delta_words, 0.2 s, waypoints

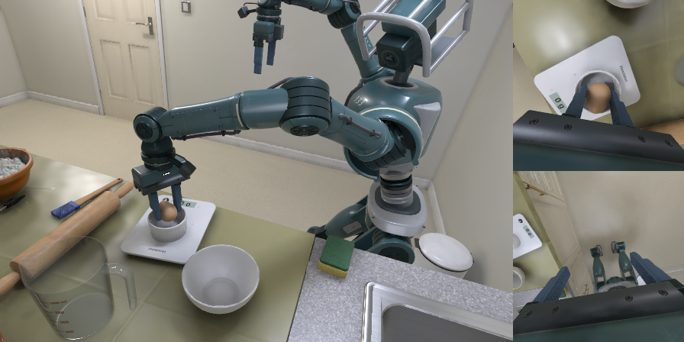R 40 229 963, 0 100 0, 33 0 94, 110. L -172 477 567, 7 100 -6, -75 1 -66, 40. Camera 1473, 4 53 85, 100 -7 0

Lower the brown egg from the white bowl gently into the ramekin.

R right 0 L down 21 tipaway 1 close 3
